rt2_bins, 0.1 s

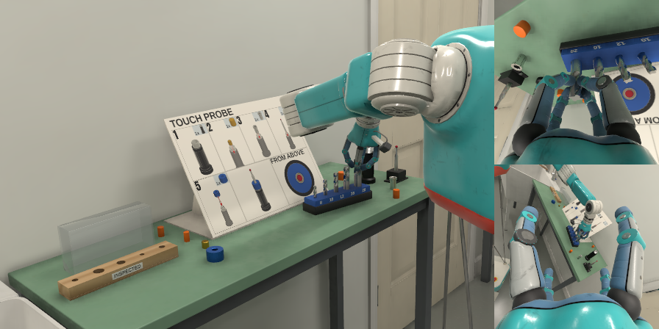R 379 -258 309, 16 97 -17, 97 -19 -14, 126, tips 0 -73 123, 72 0 123, 0 72 123, -72 0 123. L 585 111 94, 33 4 -94, -78 58 -25, 13, tips 0 10 122, 12 0 122, 0 -16 123, -15 0 123. Base. Camera -744 698 493, 94 -21 -26, -23 -97 -6

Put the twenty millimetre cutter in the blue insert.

0 128 128 128 128 128 128 0 128 128 128 128 128 128 128 128 128 128 128 128 128 128 128 128 128 128 254 128 128 127 128 128 128 128 128 127 128 128 127 128 128 128
